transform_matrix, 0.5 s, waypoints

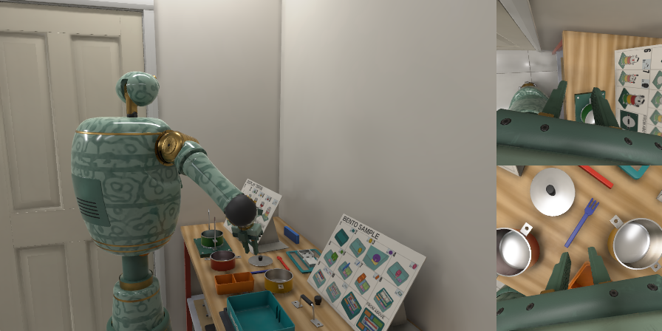R 291 -346 967, 30 -1 -95, 12 -99 5, 29. L 426 225 1119, 39 -1 -92, 61 -75 27, 39. Base. Camera -785 -1116 1539, 80 58 -17, 59 -81 0
right matrix: 0.945 0.122 0.303 0.291 0.131 -0.991 -0.009 -0.346 0.300 0.048 -0.953 0.967; gripper: 0.029
left matrix: 0.690 0.609 0.391 0.426 0.665 -0.747 -0.012 0.225 0.285 0.268 -0.920 1.119; gripper: 0.039
base: 0.000 0.000 0.000

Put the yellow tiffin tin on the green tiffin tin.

right matrix: 0.911 -0.173 0.374 0.282 -0.161 -0.985 -0.064 -0.415 0.379 -0.002 -0.925 0.947; gripper: 0.033
left matrix: 0.690 0.609 0.391 0.426 0.665 -0.747 -0.011 0.225 0.285 0.267 -0.920 1.119
